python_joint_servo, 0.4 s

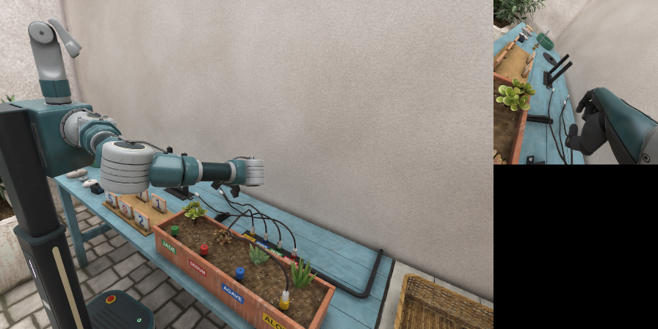R joints 81 117 -95 90 -25 72 74, 296 -514 248, 34 21 -92, 49 79 36, 14, tips 17 26 106, 17 67 108, 6 44 74, -10 40 66, -22 39 60. Torso joints 746. Base. Camera -375 -915 690, 82 42 -40, 48 -88 6
arm.servo_j([1.406, 2.043, -1.656, 1.570, -0.428, 1.249, 1.296])
arm.gripper.move(0.014)
arm.move_thumb(0.017, 0.026, 0.106)
arm.move_index(0.017, 0.067, 0.108)
arm.move_middle(0.006, 0.044, 0.074)
arm.move_ring(-0.010, 0.040, 0.066)
arm.move_little(-0.022, 0.039, 0.060)
torso.move(0.746)
base.move(0.000, 0.000, 0.000)

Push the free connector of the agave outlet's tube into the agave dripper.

arm.servo_j([1.395, 1.700, -1.706, 1.558, -0.444, 1.132, 1.094])
arm.gripper.move(0.015)
arm.move_ring(-0.010, 0.040, 0.065)
